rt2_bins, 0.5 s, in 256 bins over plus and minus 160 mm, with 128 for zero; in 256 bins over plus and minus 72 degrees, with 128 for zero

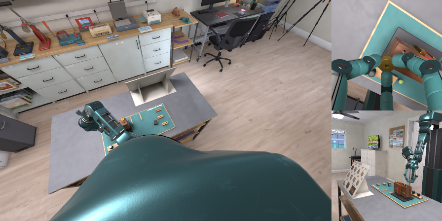R 486 294 176, 10 10 -99, 8 -99 -9, 19, tips 0 -18 153, 15 9 152, -16 9 153. Base. Camera 90 -24 858, 46 -17 -87, -35 -94 0

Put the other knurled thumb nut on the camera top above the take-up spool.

0 143 113 126 120 139 122 247 128 129 127 129 128 128 128 127 128 128 128 128
